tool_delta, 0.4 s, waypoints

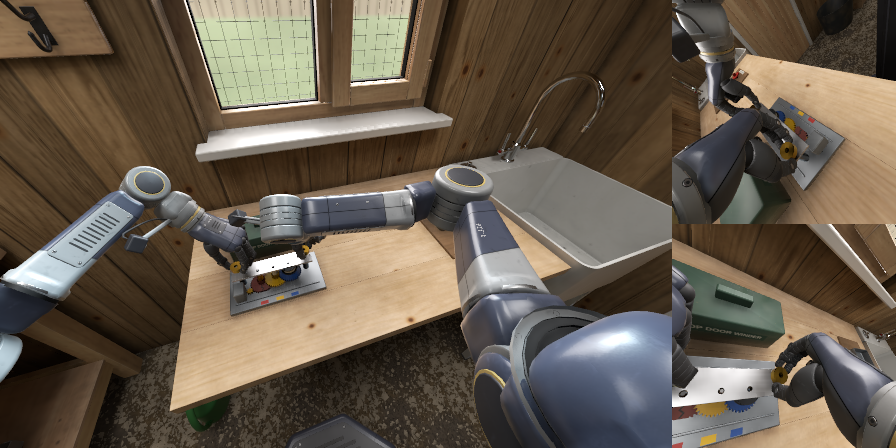R -80 456 386, 0 100 1, 18 0 98, 21, tips 14 28 124, 24 64 126, 6 63 125, -10 40 66, -21 39 59. L -237 458 337, 1 100 0, -100 1 5, 22, tips 15 -27 125, 25 -64 126, 6 -63 126, -10 -40 66, -22 -39 60. Base. Head -18 43. Camera 544, 0 69 72, 100 0 0

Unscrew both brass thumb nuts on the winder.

R500500500500500501483t502521493i498491496m500494496r500500497l501500497 L500500501500500501483t502475491i497514495m499509495r500500497l501500498 B500500500
